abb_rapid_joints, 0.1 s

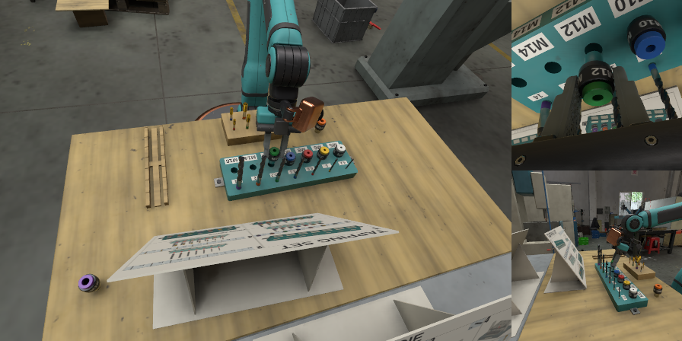R joints 21 -28 130 -2 57 4, 418 -146 82, 32 -15 -94, 42 91 0, 31. Camera 751 -438 627, -46 33 -83, 45 89 11
MoveAbsJ [21.4,-27.9,130.5,-1.7,56.8,4.2], vmax, fine, tool0;
g_MoveTo 31.3;

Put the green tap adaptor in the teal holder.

MoveAbsJ [21.2,-27.9,131.0,-1.6,56.2,4.4], vmax, fine, tool0;
g_MoveTo 0.0;
